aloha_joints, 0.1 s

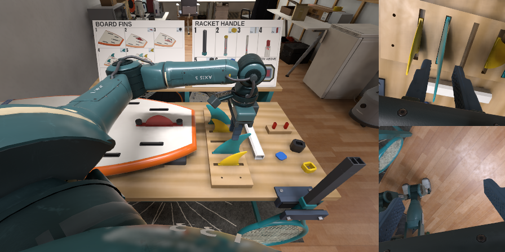R joints -21 124 28 91 122 -92 16, 424 -416 327, 0 0 -100, 0 -100 0, 110. L joints 79 40 -78 98 -98 96 6, 477 178 129, 0 0 -100, 77 63 0, 30. Torso joints 375. Base. Head 39 43. Camera 94 52 508, 57 46 -68, 63 -78 0
[1.382, 0.706, -1.358, 1.710, -1.702, 1.679, 0.097, 0.27, -0.364, 2.167, 0.482, 1.582, 2.124, -1.608, 0.272, 1.00, 0.375, 0.000, 0.000, 0.000, 0.682, 0.751]

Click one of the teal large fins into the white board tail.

[1.322, 0.704, -1.388, 1.700, -1.755, 1.615, 0.089, 0.27, -0.364, 2.166, 0.482, 1.582, 2.124, -1.608, 0.272, 1.00, 0.375, 0.000, 0.000, 0.000, 0.682, 0.751]
